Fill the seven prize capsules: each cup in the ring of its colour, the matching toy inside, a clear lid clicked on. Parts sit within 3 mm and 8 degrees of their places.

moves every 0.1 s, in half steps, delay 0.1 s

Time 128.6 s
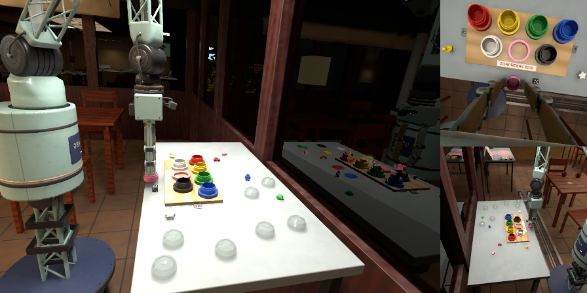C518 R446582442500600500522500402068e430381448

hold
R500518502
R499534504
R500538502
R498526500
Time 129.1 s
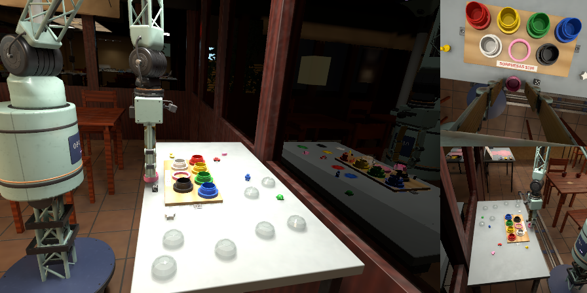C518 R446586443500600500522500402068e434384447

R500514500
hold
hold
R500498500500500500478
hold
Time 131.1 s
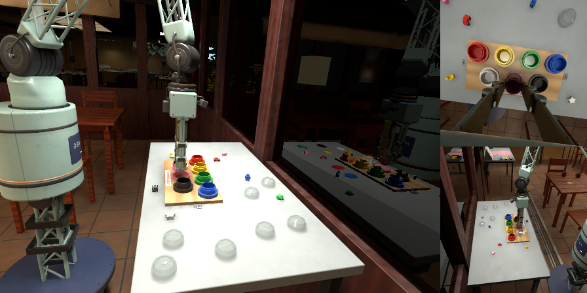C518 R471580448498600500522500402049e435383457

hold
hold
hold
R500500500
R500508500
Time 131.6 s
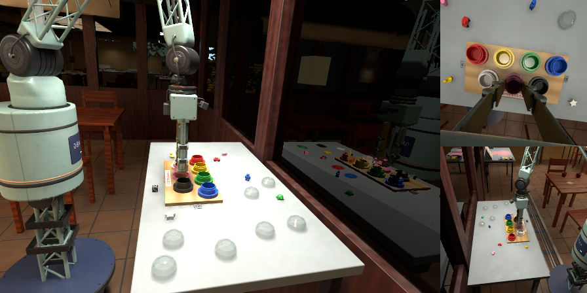C518 R472581448500600500522500402049e437384457

R502520500
R502528500
R500524500
R500514500500500500519
hold
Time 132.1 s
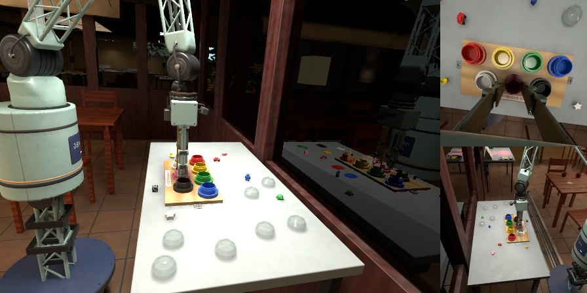C518 R472587448500600500522500402049e441388456

R500500500
hold
hold
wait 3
R500480500
R500458500
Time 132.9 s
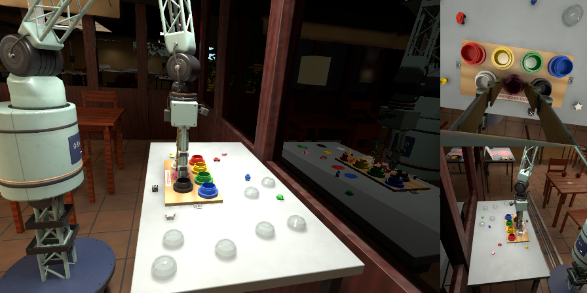C518 R472585448499600500522500402068e440387456

R495446495
R489452488500500500476
R478470472
R463486454500502500500
R449502437
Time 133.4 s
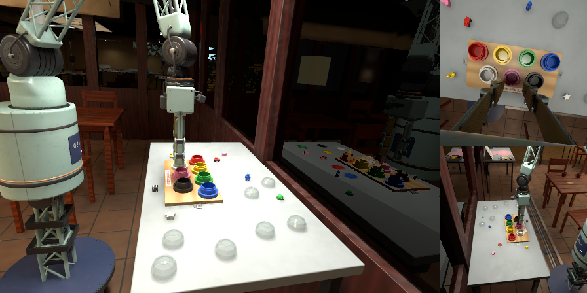C518 R468575444500600500522500402048e431380456

R441512426500502500500
R443524427
R452532440498502500500
R468538463
R486536482
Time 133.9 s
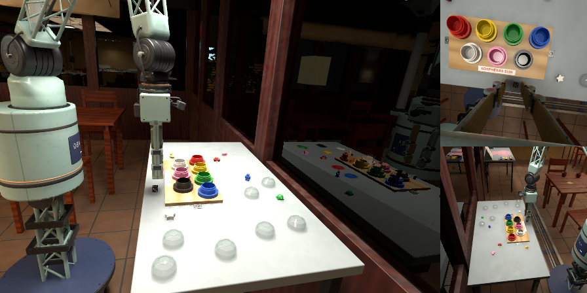C518 R454582426501600501520501402044e427382438

R497524494
R498508498498502502500
hold
hold
R502514500498498500500
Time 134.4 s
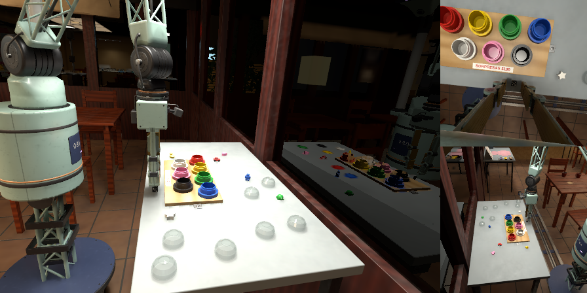C518 R453585425500600500519500402044e430385437

R502526500498496500500
R504530499500496500500
R502520498
R500510498
hold
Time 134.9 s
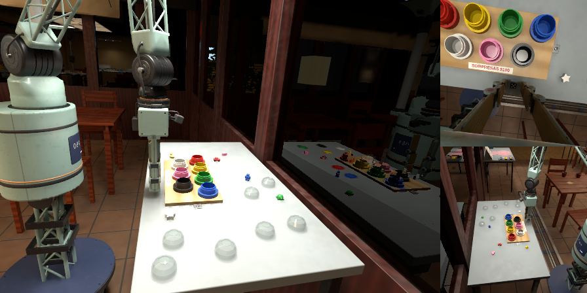C518 R454590425500600500522500402044e434389435

hold
hold
R500500502500500500470
hold
R500500500
hold
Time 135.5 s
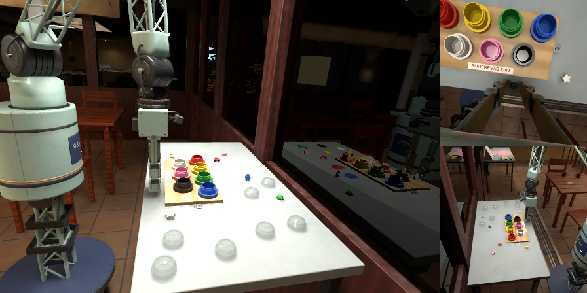C518 R454590425500600500521500402028e434390435

hold
hold
hold
R500500500500500500496
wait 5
R500482500
R502462500
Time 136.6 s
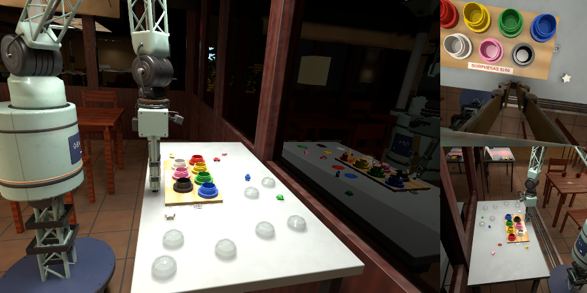C518 R454590425500600500522500402017e434390435

R513446502
R531444502
R554450506
R571460507
R577480508
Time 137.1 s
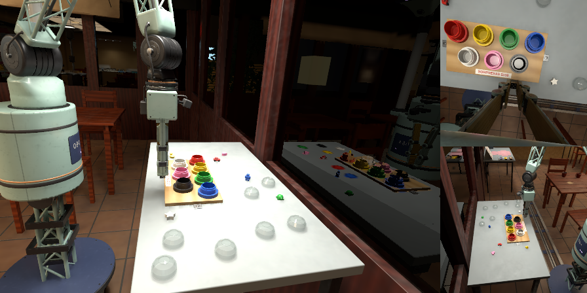C518 R464576426500600500521500402017e427380443

R571494507
R556512505
R537524503
R516532501
R504530501500500498500
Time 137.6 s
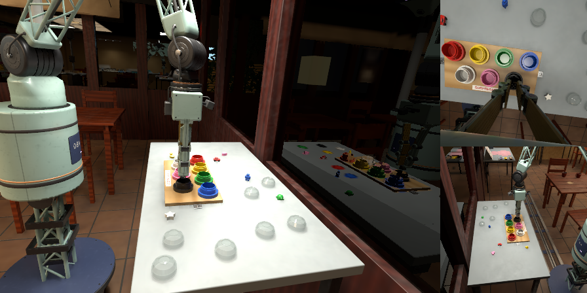C518 R477579427499600500522500402017e434386444

R500520500
hold
hold
hold
R500502500
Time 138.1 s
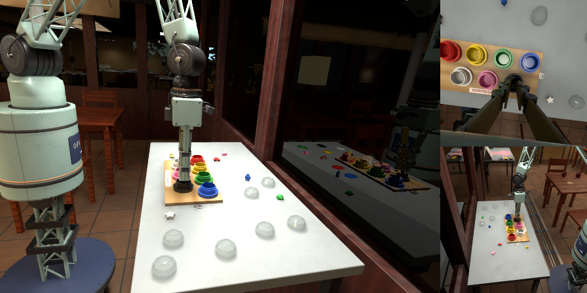C518 R477581427500600500522500402017e436387444

R498506500502500500500
hold
R500502500500500500526
R500498500500500500500
hold
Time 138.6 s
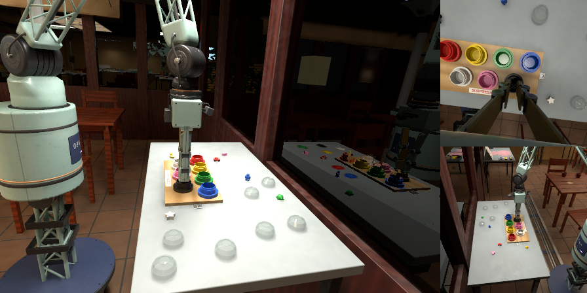C518 R476582427500600500522500402017e436388443

R500500500
hold
hold
hold
hold
R499484496500498500500
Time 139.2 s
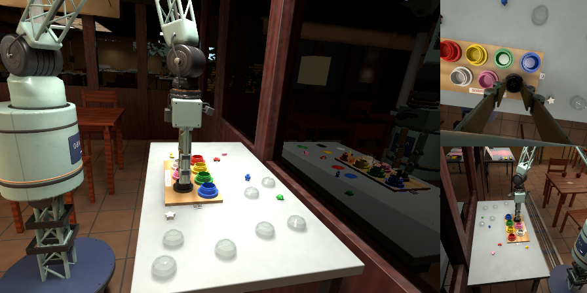C518 R477582427500600500522500402043e436388443

R498470490
R496472470500494498500
R494486448500488500500
R491496424500484500500
R491500412500482500500
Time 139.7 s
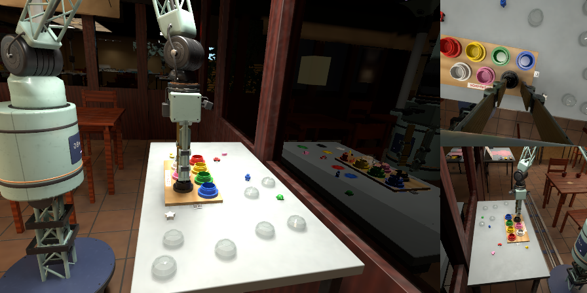C518 R476577421500600500527500404043e431385441

R489506402498480500500
R489512402498480500500
R489516412498482500500
R492522426498486500500
R493528452496490501500
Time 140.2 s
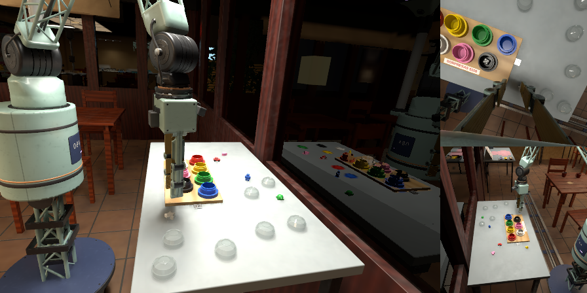C518 R473579397500600502543501410043e428389424

R497530476496492499500
R500518492496496499500
hold
hold
hold
